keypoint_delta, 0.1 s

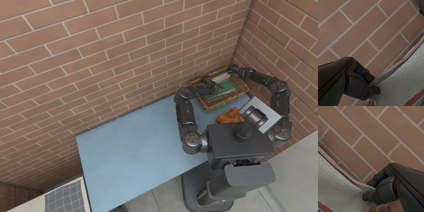R 481 1159 1015, -24 90 37, -48 -44 76, 2, tips 12 30 106, 18 45 106, 4 45 107, -10 39 102, -24 40 91. L 288 1158 926, -9 90 43, 19 44 -88, 3, tips 14 -29 105, 18 -45 106, 6 -45 107, -11 -38 102, -23 -40 91. Base. Camera 1328, -6 85 52, 100 7 0

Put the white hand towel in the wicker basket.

R504519488511507485515514479t504532484i497482492m500488493r500500500l500500500 L509519490502507481503514475t502469486i497518492m499512494r500500500 B500500500
